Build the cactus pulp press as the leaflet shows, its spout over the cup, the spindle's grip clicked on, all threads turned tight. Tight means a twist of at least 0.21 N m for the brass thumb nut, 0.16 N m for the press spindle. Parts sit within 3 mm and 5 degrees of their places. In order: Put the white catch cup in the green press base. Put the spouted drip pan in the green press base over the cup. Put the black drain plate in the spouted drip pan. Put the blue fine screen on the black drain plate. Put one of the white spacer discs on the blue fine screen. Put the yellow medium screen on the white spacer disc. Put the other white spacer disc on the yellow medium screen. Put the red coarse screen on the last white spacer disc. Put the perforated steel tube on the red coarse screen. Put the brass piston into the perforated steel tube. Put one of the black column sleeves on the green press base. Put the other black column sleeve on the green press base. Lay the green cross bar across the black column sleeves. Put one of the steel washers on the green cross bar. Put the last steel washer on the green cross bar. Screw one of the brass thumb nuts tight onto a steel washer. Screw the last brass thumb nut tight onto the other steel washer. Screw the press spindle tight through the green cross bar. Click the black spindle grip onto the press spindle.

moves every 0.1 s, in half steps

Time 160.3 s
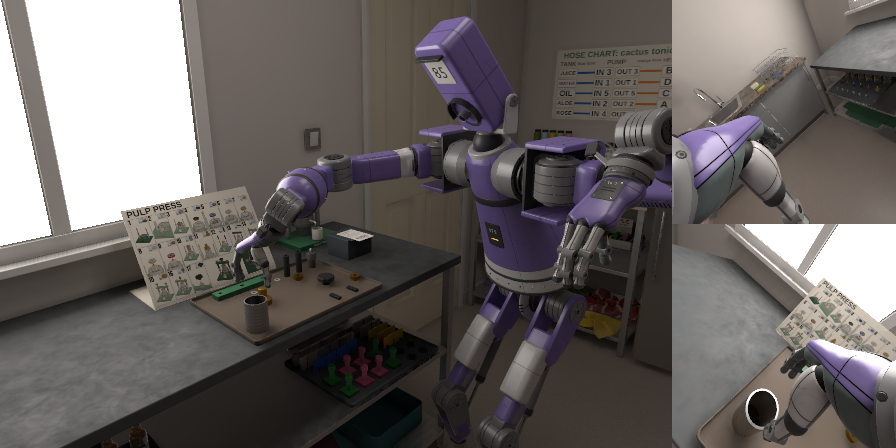C517 R443617526500600500416500554074t515502624i524591626m506592626r490540566e496562581 L591571420500600500584500555096t515512623i521394624m504394625r487393622e676552456

R503504492
R500500498500500500500
hold
R500500500
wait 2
R500516500e500500498
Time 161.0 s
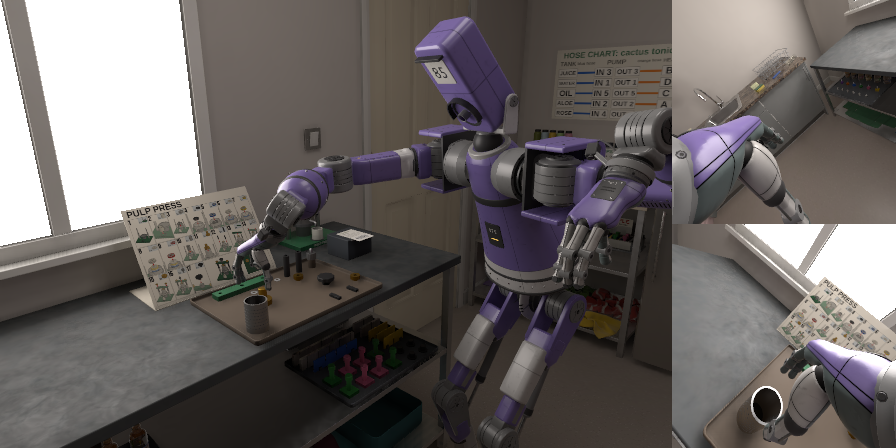C517 R444618525500600500416500554074t515502624i524591626m506592626r490540566e496563580 L591571420500600500584500555096t515512623i521394624m504394625r487393622e676552456

R500534498
R500546498
R500550500
R500546502
R500534500
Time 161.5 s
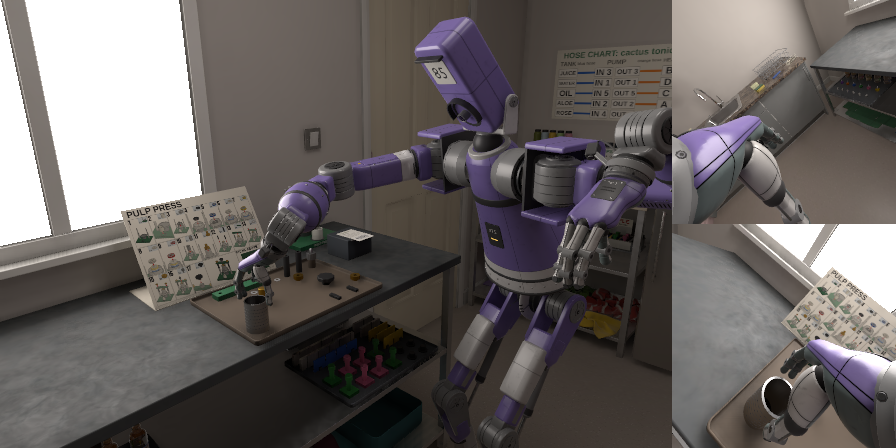C517 R444629525500600500416500554074t515502624i524591626m506592626r490540566e497568579 L591571420500600500584500555096t515512623i521394624m504394625r487393622e676552456

R500524500
R500514500
R500508500
hold
hold
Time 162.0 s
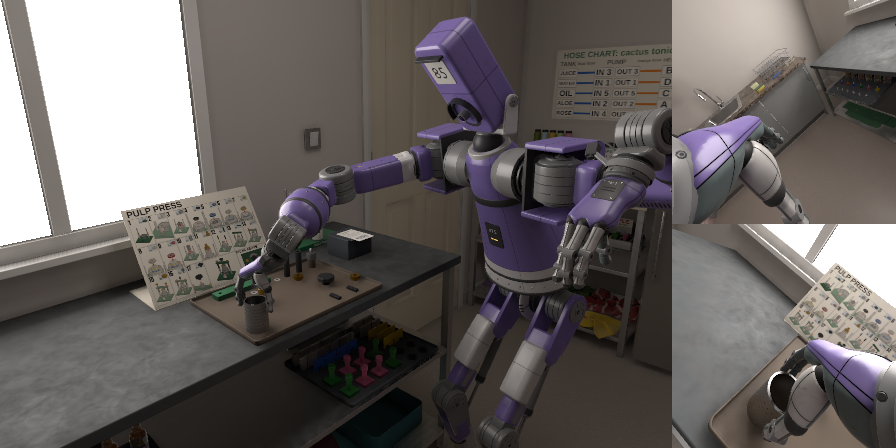C517 R444633525500600500416500554074t515502624i524591626m506592626r490540566e497570578 L591571420500600500584500555096t515512623i521394624m504394625r487393622e676552456

hold
Rt500506500i500497500m500495500
hold
Ri500497500
Rt500505500i500497500m500495500
Rt500505500i500497500m500495500
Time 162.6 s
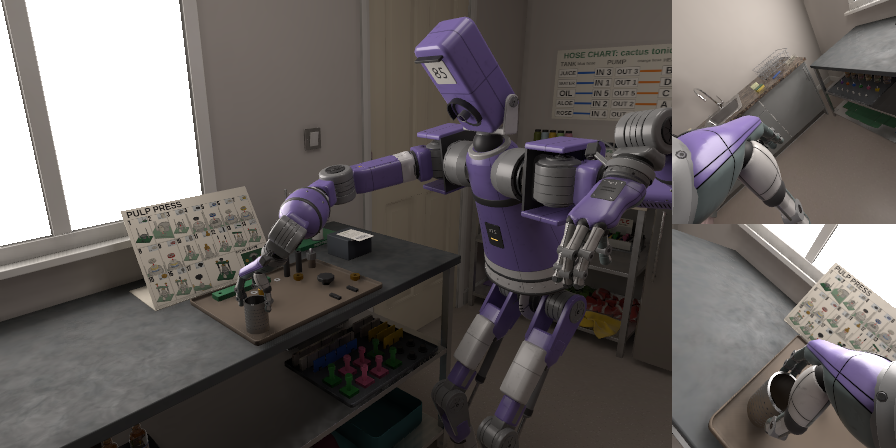C517 R444632525500600500416500554062t515509624i524587626m506585626r490540566e497570578 L591571420500600500584500555096t515512623i521394624m504394625r487393622e676552456

Ri500497500m500495500
Rt500504500i500496500m500495500
Rt500499500i500496500m500495500
Ri500496500m500499500
Ri500495500
hold
Ri500495499
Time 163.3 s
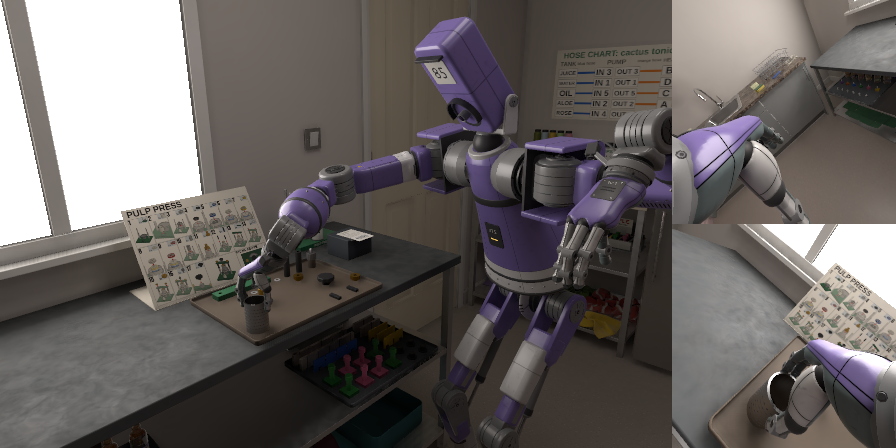C517 R444632525500600500416500554056t515510624i524580626m506581626r490540566e497570578 L591571420500600500584500555096t515512623i521394624m504394625r487393622e676552456

Rt500507500i499498499m500496499r500500499
Rt501514499i499495499m500493498r500500497
Rt501520498i499493499m500491498
Rt501518498i499492499r500500497
Rt501518498i499490499m500490498r500500497
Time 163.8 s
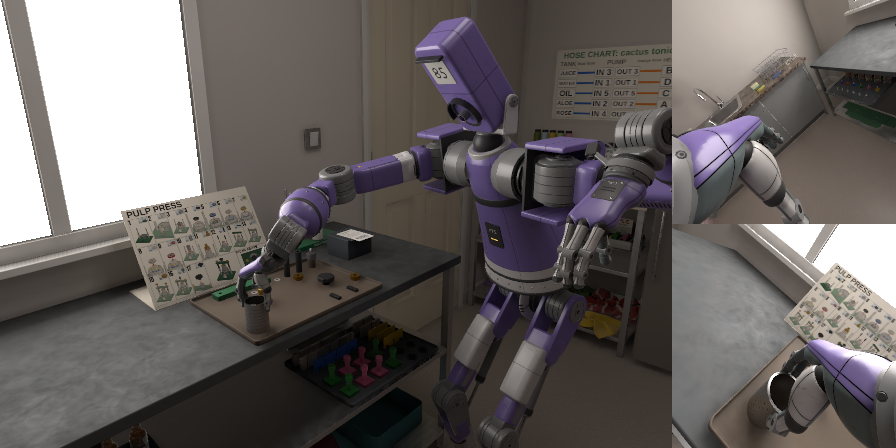C517 R444633524500600500416500554052t515512624i524579625m506580625r490540563e497570578 L591571420500600500584500555096t515512623i521394624m504394625r487393622e676552456

hold
Rr500500497
Ri499491499m500491498r500500497
hold
Rr500501497
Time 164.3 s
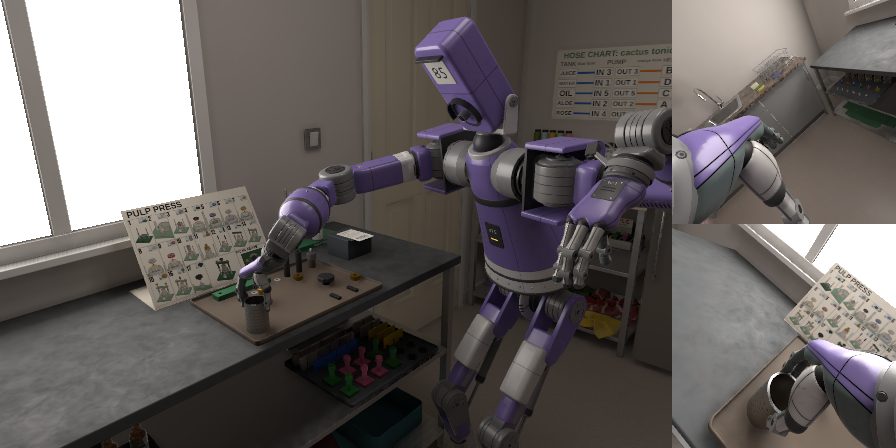C517 R444633525500600500416500554052t515512624i524579625m506579625r490541559e497570578 L591571420500600500584500555096t515512623i521394624m504394625r487393622e676552456

hold
R500498502
Rr500501499
hold
hold
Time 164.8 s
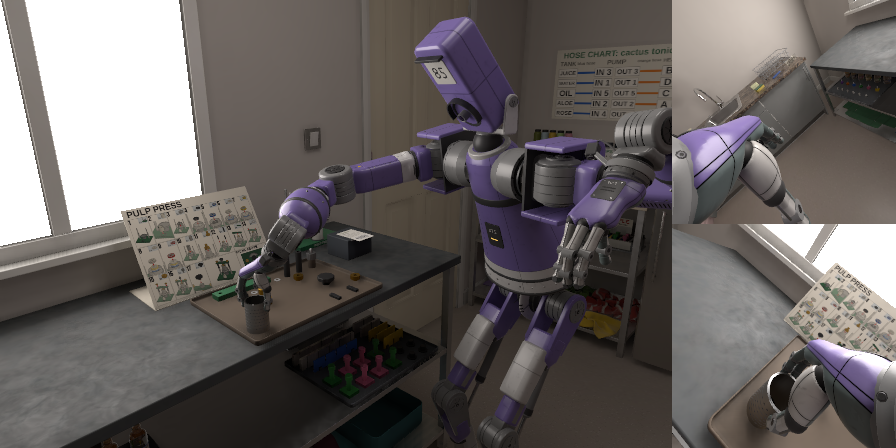C517 R444632525500600500416500554052t515512624i524579625m506579625r490542556e497570578 L591571420500600500584500555096t515512623i521394624m504394625r487393622e676552456

R500482500
R500464500
R500448500
R502444500e495466507
R500442500
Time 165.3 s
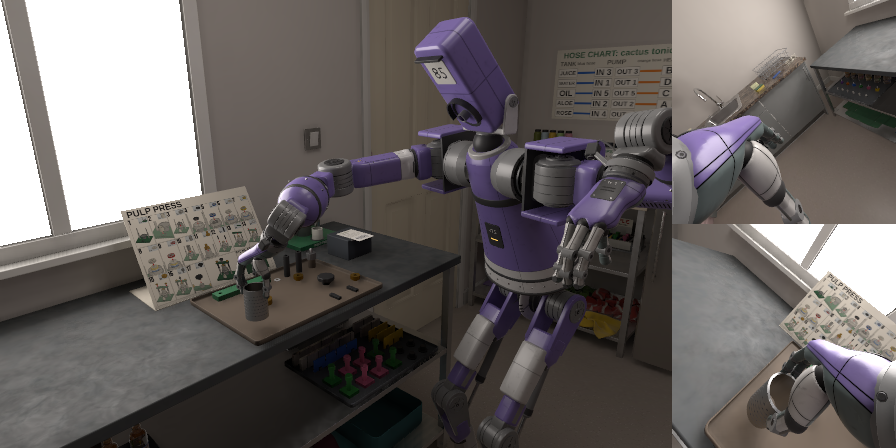C517 R444624525500600500416500554052t515512624i524579625m506579625r490542556e496565580 L591571420500600500584500555096t515512623i521394624m504394625r487393622e676552456

R500446500
R500462500
R500476500
R500486500
hold
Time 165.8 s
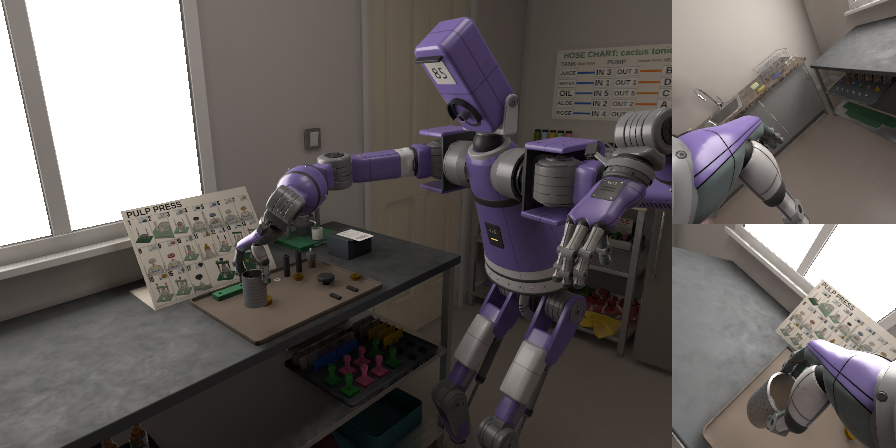C517 R444615525500600500416500554052t515512624i524579625m506579625r490542556e496561580 L591571420500600500584500555096t515512623i521394624m504394625r487393622e676552456

hold
hold
hold
R503496512
R507492527
R514488555
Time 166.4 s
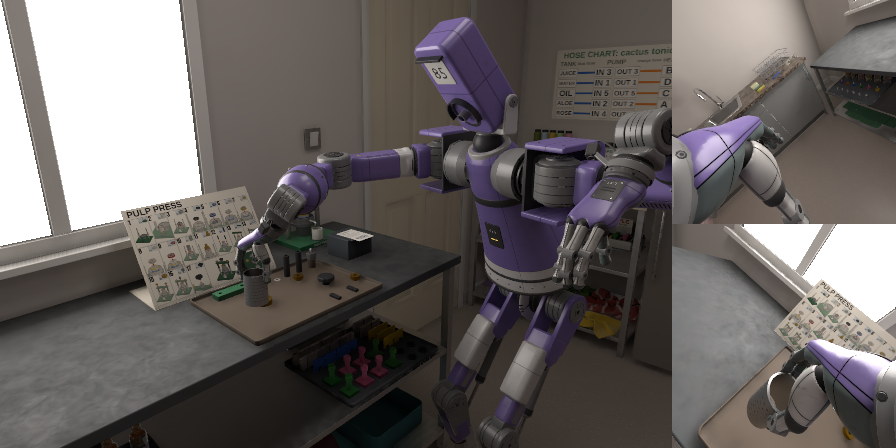C517 R444614527500600500416500554052t515512624i524579625m506579625r490542556e495560584 L591571420500600500584500555096t515512623i521394624m504394625r487393622e676552456

R518484577500498500500
R522480596e501486606
R525478606500498498500e508482612
R527478610e516486611
R528480612e526490612
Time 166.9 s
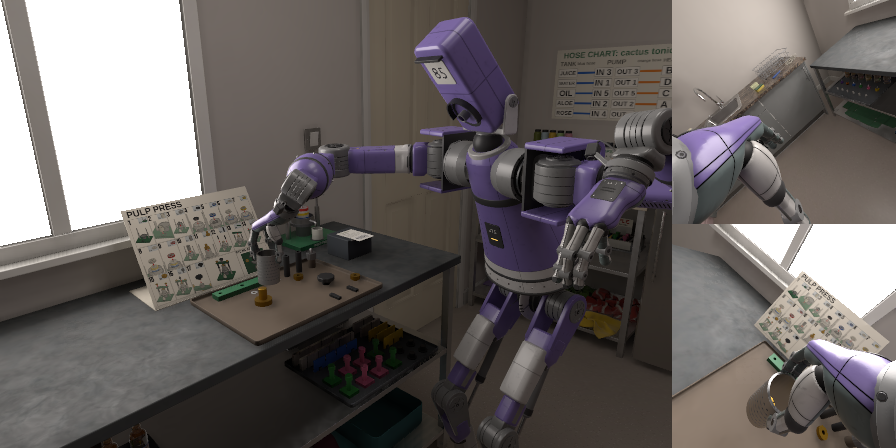C517 R450610552500600500415500553052t515512624i524579625m506579625r490542556e496558610 L591571420500600500584500555096t515512623i521394624m504394625r487393622e676552456

R527476610e533490607
R527478610500498498500e543490606
R527480608e548494598
R525476610e558492599
R527480608502498500500
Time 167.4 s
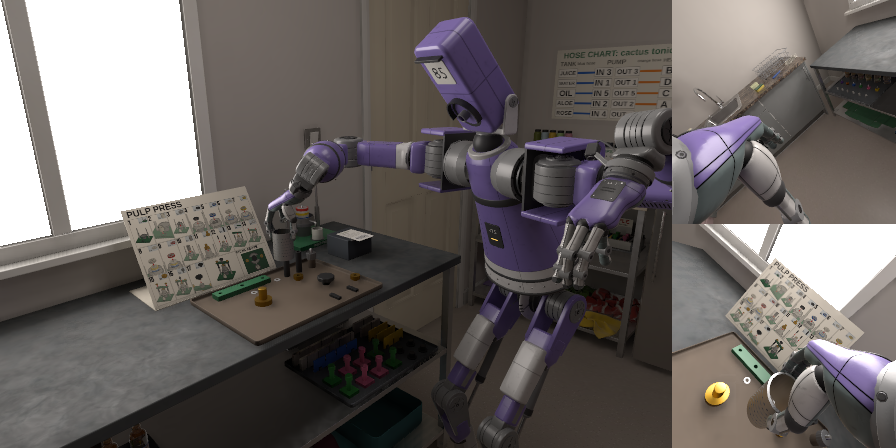C517 R458605581500600499414501552052t515512624i524579625m506579625r490542556e509556638 L591571420500600500584500555096t515512623i521394624m504394625r487393622e676552456

R525476608
R525478608
R525478606500498498500
R527478608
R527478608
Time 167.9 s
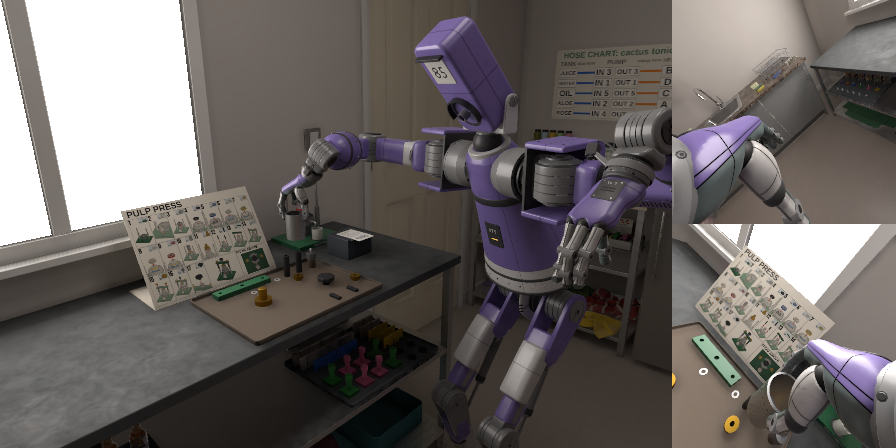C517 R464599609500600500414500550052t515512624i524579625m506579625r490542556e530556659 L591571420500600500584500555096t515512623i521394624m504394625r487393622e676552456

R527478610
R525478608500498500500e591514543
R523480608e588518533
R519480611e579516524
R514482611e568512517
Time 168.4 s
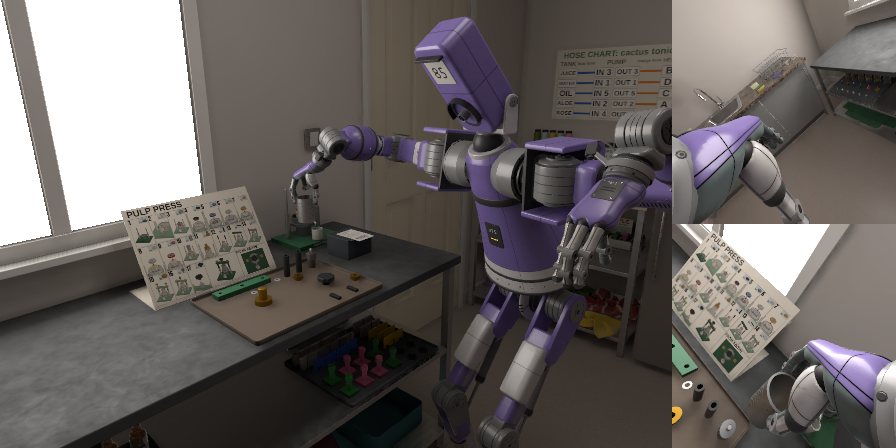C517 R471594639500600499413500549052t515512624i524579625m506579625r490542556e554559670 L591570420500600500584500555096t515512623i521394624m504394625r487393622e676552456

R506486612502498500500
R495492611
R487494612
R481496611e508502501
R478498613500498500500e494508499
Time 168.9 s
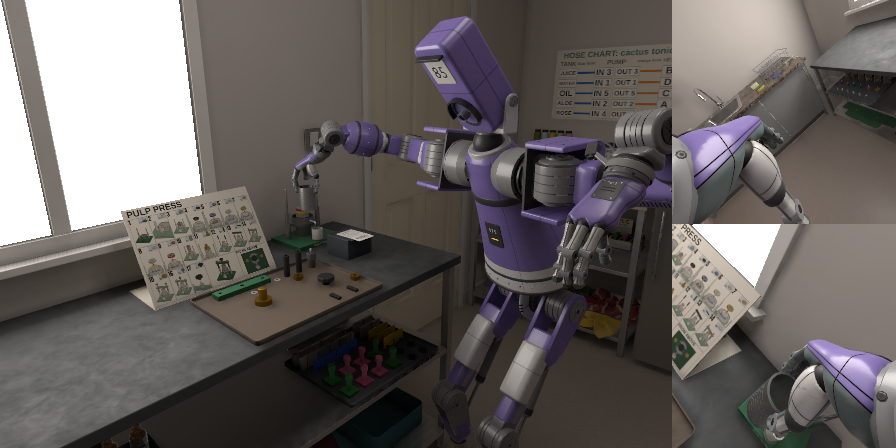C517 R469592668501600500412501548052t515512624i524579625m506579625r490542556e563560671 L591570420500600500584500555096t515512623i521394624m504394625r487393622e676552456

R475498611
R475498609
R476498601
R479502593502498502500
R483514568
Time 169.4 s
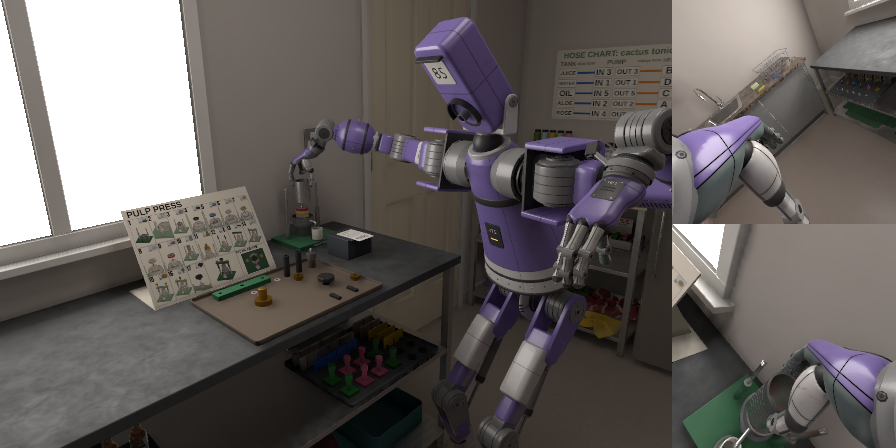C517 R463592696501600499412501547052t515512624i524579625m506579625r490542556e556559670 L591570420500600500584500555096t515512623i521394624m504394625r487393622e676552456

R489526547
R492528523
R497522506
hold
hold
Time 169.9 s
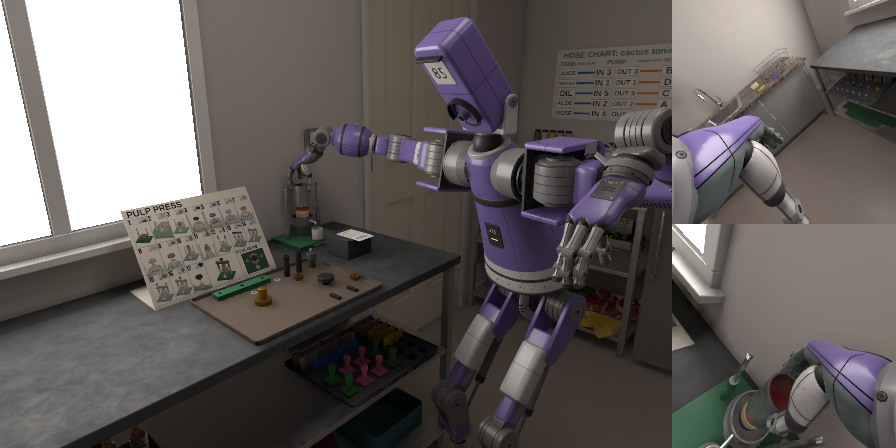C517 R462598703500600500411500546052t515512624i524579625m506579625r490542556e554559670 L591570420500600500584500555096t515512623i521394624m504394625r487393622e676552456

hold
hold
hold
R500508498
R500518498
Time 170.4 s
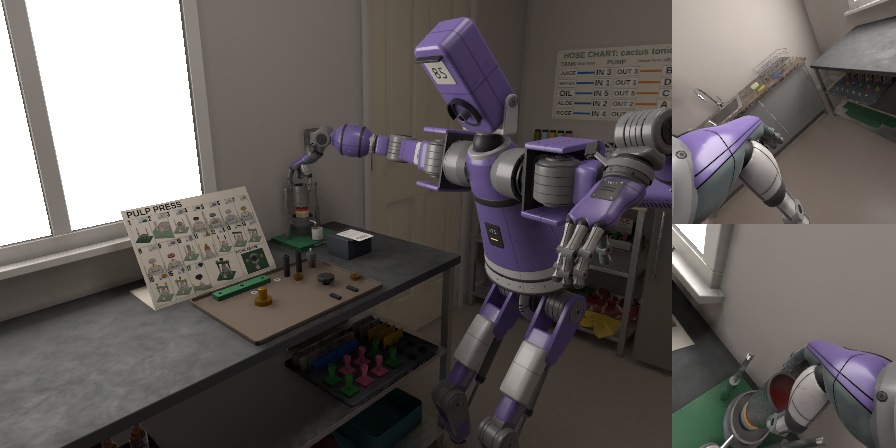C517 R461599703500600500411500546052t515512624i524579625m506579625r490542556e554559670 L591570420500600500584500555096t515512623i521394624m504394625r487393622e676552456

R500518498
R500512500
R500506500
hold
hold
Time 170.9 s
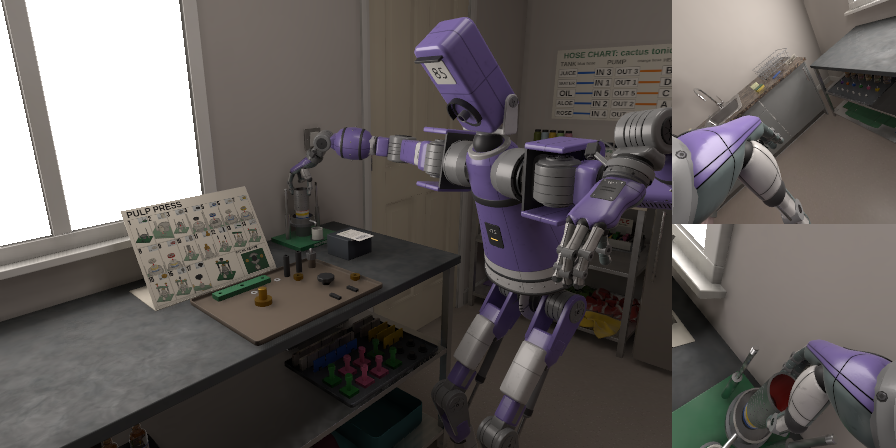C517 R461602703500600500411500546052t515512624i524579625m506579625r490542556e554560670 L591570420500600500584500555096t515512623i521394624m504394625r487393622e676552456

hold
R500516500e502510500
R500536500
R500544500
R500540500
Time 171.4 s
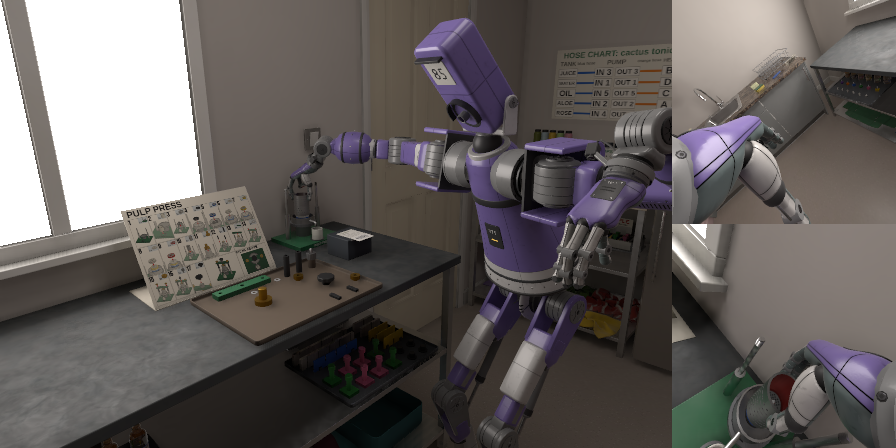C517 R461609703500600500411500546052t515512624i524579625m506579625r490542556e554561670 L591570420500600500584500555096t515512623i521394624m504394625r487393622e676553456

R500530500
R500518500
hold
hold
hold
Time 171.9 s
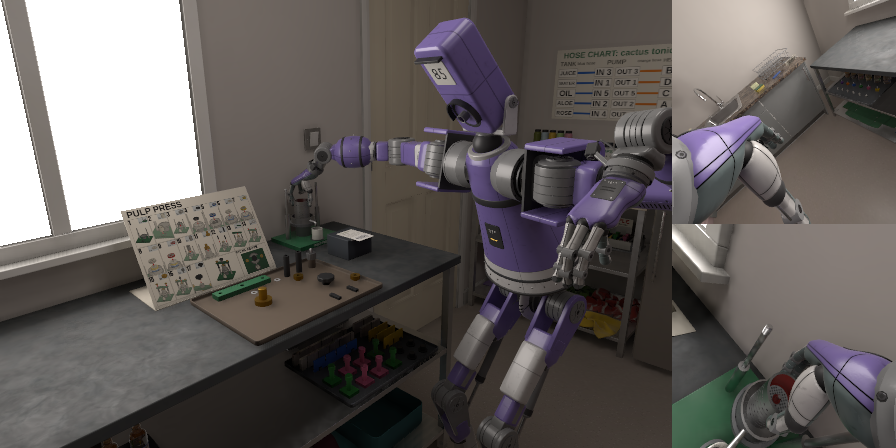C517 R461613703500600500411500546052t515512624i524579625m506579625r490542556e554562670 L591570420500600500584500555096t515512623i521394624m504394625r487393622e676553455

R500500500t500509499i500496500m500496500
Rt499500500i500499500m500499500
Rt500499500i500501500m500501500
Rt500498500i500502500m500502500
Rt500498500i500502500m500502500
Rt500498500i500503500m500503500
Rt500495500i500506500m500506500r500499504
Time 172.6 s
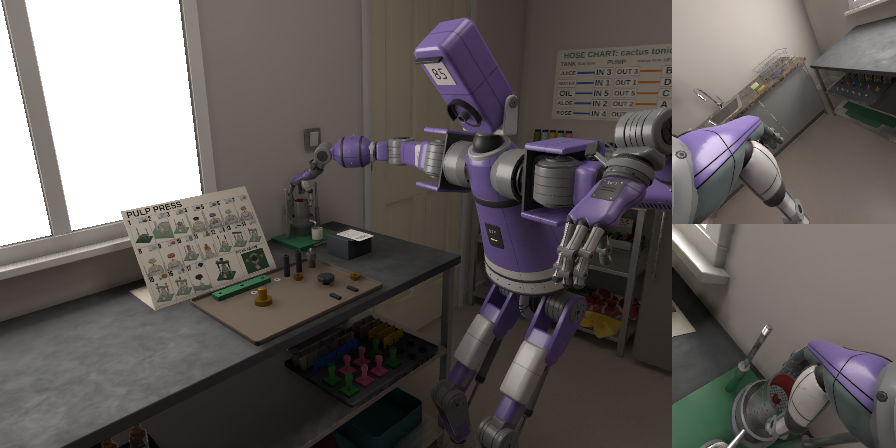C517 R461613703500600500411500546058t514509624i524582625m506582625r490542556e554562670 L591571420500600500584500555096t515512623i521394624m504394625r487393622e676553455

Rt501497500r500499505
Ri499504500r500499506
Rr500499506
R500488500
R500468500r500499503
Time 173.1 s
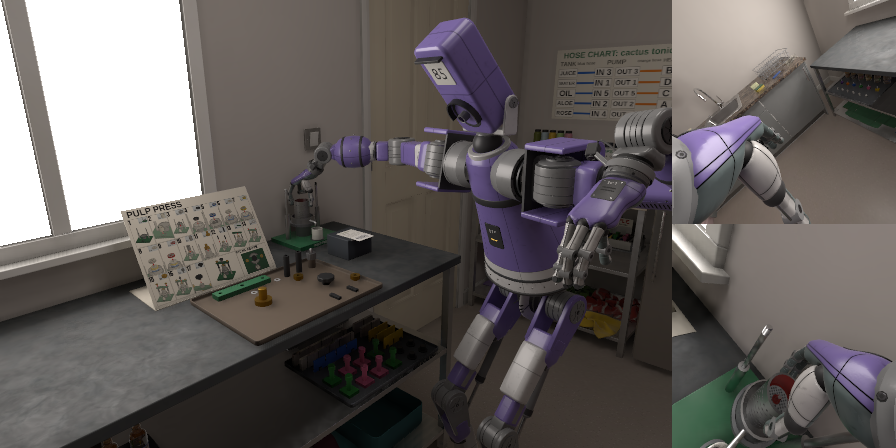C517 R461612703500600500411500546066t515506624i523587625m506587625r490540564e554561670 L591571420500600500584500555096t515512623i521394624m504394625r487393622e676553455

R502444498
R502424498t500501500r500500501
R499412486e494494499
R495408466
R490422441t500505500i500494500m500494500
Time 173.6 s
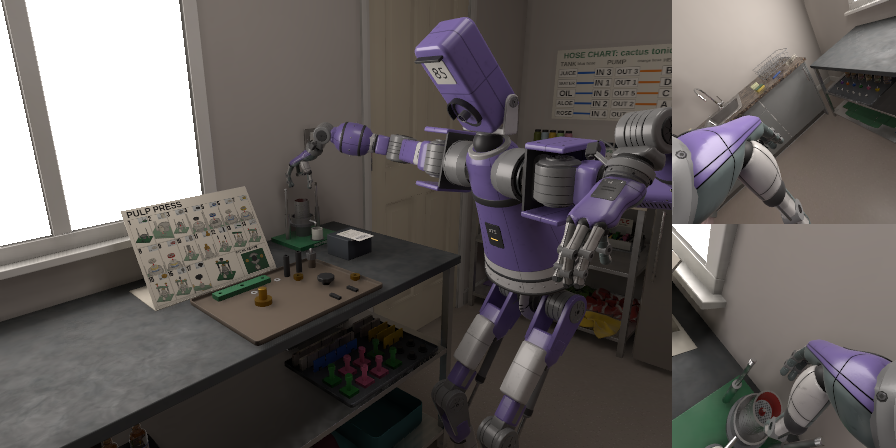C517 R461593699500600500411500546066t515506624i523587625m506587625r490540566e554559670 L591570420500600500584500555096t515512623i521394624m504394625r487393622e676552456

R487446417500502500500t500511500i500489500m500489500
R486470401t500512500i500488500m500488500
R485490397t500502500i500499500m500499500
R485500391498502498500t500507499i500497500m500497499r500500499
R485506393t500502500m500498500r500500501e479502494
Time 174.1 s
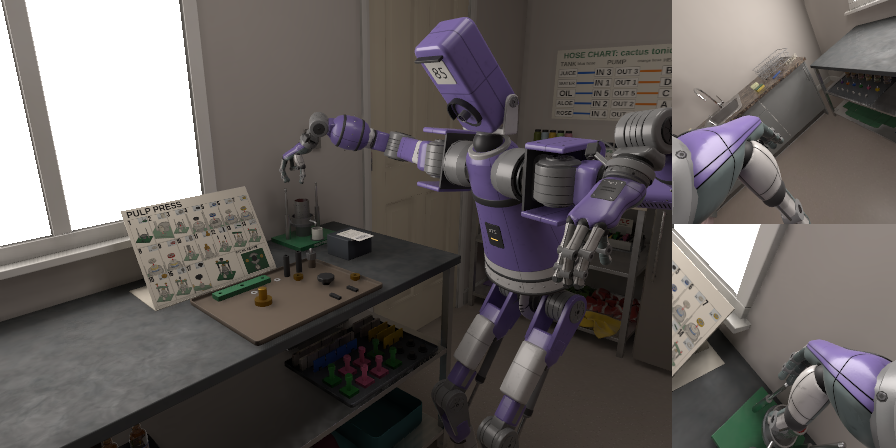C517 R457585674500600500412500548047t515516624i523578625m506578625r490540566e551557669 L591571420500600500584500555096t515512623i521394624m504394625r487393622e676552456

R485514393500502500500i500497500r499500500
R485520393500502500500t500508499i500494499m500494499r500500498
R487526397t500502500i500499500m500499500r500500499
R485532397t500499500r500500501
R486536399498502500500
